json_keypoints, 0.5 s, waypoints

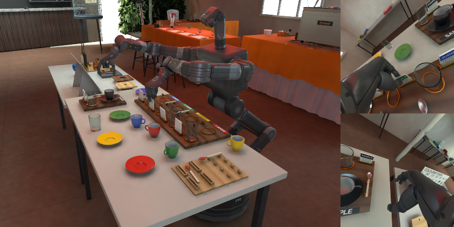R 620 -418 153, 0 0 -100, 88 -48 0, 72, tips 15 3 124, 24 90 125, 6 90 125, -10 40 66, -21 39 59. L 486 -23 85, 7 2 -100, -99 -9 -7, 0, tips 16 -37 124, 17 -52 126, 6 -44 66, -10 -42 59, -22 -40 53. Base. Camera 1048 1266 622, -43 -81 -40, -89 46 1
{"right": {"points": [620.3, -417.9, 273.2, 579.6, -395.4, 153.4, 660.4, -440.0, 153.1], "thumb": [15.3, 3.0, 124.5], "index": [23.7, 90.2, 125.4], "middle": [5.9, 90.4, 125.3], "ring": [-10.1, 40.2, 65.9], "little": [-21.4, 38.7, 59.4]}, "left": {"points": [477.4, -24.7, 204.9, 475.6, -23.6, 84.5, 495.5, -21.9, 85.8], "thumb": [15.8, -37.4, 124.5], "index": [16.9, -52.1, 125.8], "middle": [6.1, -44.4, 66.2], "ring": [-9.9, -41.9, 58.6], "little": [-21.6, -40.2, 53.5]}, "base": [0.0, 0.0, 0.000]}

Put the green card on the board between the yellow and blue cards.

{"right": {"points": [620.5, -417.8, 273.1, 579.8, -395.4, 153.3, 660.4, -439.9, 153.0], "thumb": [15.3, 3.1, 124.5], "index": [23.6, 90.4, 125.4], "middle": [5.8, 89.8, 125.3], "ring": [-10.1, 40.9, 66.0], "little": [-20.5, 38.4, 59.0]}, "left": {"points": [477.4, -25.1, 209.4, 475.6, -24.1, 89.0, 495.5, -22.3, 90.3], "thumb": [15.7, -35.0, 124.8], "index": [17.0, -54.4, 126.1], "middle": [6.1, -43.9, 66.8], "ring": [-10.0, -41.7, 58.8], "little": [-20.9, -40.4, 54.1]}, "base": [0.0, 0.1, 0.000]}
